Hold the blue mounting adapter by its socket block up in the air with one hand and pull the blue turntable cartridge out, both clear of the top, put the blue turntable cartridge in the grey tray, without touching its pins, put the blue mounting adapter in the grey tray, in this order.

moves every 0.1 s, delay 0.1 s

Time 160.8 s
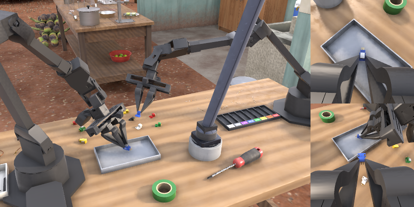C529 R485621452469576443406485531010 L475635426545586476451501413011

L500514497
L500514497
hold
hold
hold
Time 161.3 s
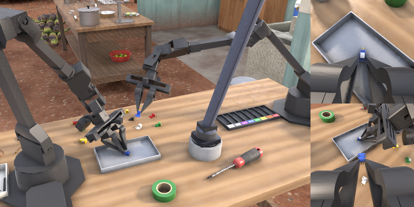C529 R485621452469576443406485531010 L475639425545586476451502413011

hold
L500501499500501500511
hold
hold
hold
hold
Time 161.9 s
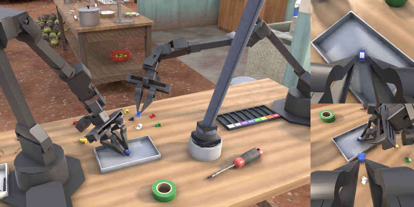C529 R485621452469576443406485531010 L475640425545586475450501413022

L502497501
L502492503501500499500
L500482504
L497469508
L488460513
R496486497 L478456516
R497488493500496504500 L464456519
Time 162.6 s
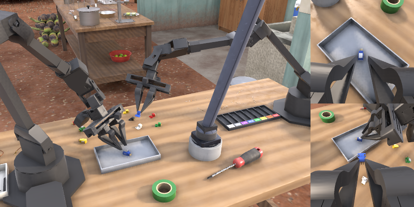C529 R485621452469576443406485531010 L473634425545585474450500413022

R498490488501492505500 L454457520502500499540
R500494479502486506500 L450461520502500499540
R501497471502482507500 L453466519502500499540
R502500465503479507500 L462473516
R502503464503479507500 L472479512
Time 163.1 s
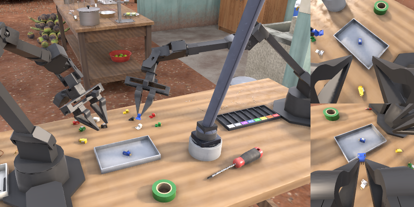C529 R486622449473576441404482520010 L456619431546585474450501413044

R499507467502483506500 L483485508
R494510471501488505500
R491510478
R490507484
R492499489
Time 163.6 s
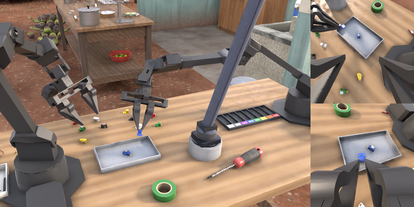C529 R486630438483577439402478499010 L449615433546585474450500413066

hold
R496488495
hold
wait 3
R498492495500499503500
R499497495
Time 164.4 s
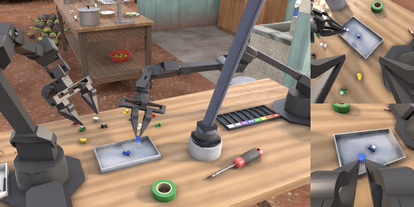C529 R484634436484577439403477498010 L449615433546585474450500413066

R499502495501499502500
R500505495
R500505495501498501500
R500503495501498502500
R500499495501498502500
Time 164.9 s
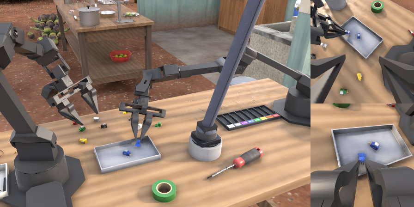C529 R485639436485579440402479497010 L449615433546585474450500413066

hold
hold
R499491495500499502512 L500495505
hold
hold
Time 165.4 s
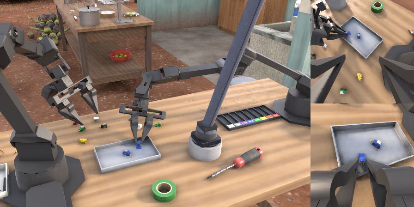C529 R485640436485579441403478496021 L449615433546585474450500413066

hold
R498488495
R497479496499499503500
R496469498499499505500
R497459502499500505500
R499450507
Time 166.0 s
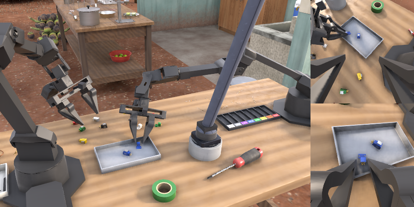C529 R485639436486579441402479495022 L449615433546585474450500413066

R501440514499501505500
R504436522 L500495505
R510437532
R516438538498501505540
R519442539498501505540
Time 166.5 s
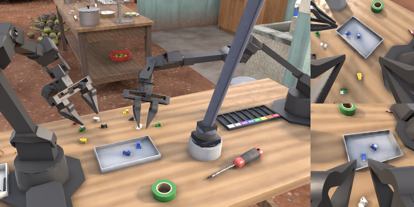C529 R490625443486579441402478495022 L449615433546585474450500413066

R517447535498501505540
R514456527499500504536
R511463517499500504500
R507469508
R503473503
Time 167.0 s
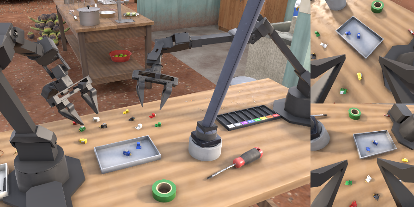C529 R496617453485579440402479496066 L449615433546585474450500413066

hold
hold
hold
hold
hold
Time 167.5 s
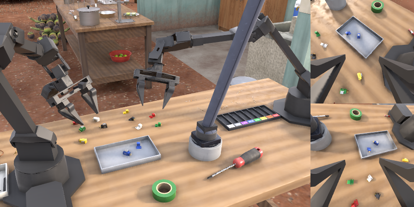C529 R496616453486579440402479495066 L449615433546585474450500413066

hold
L500495505503500499500
hold
hold
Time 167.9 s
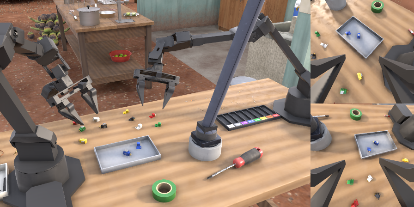C529 R496616453486579440402479495066 L449615433546585474450500414066

hold
hold
hold
hold
hold
hold
hold
hold
hold
hold
hold
hold
hold
hold
hold
hold
hold
hold
hold
hold
hold
hold
hold
hold
hold
hold
hold
hold
hold
hold
hold
hold
hold
hold
hold
hold
hold
hold
hold
hold
hold
hold
hold
R498477501
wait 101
done
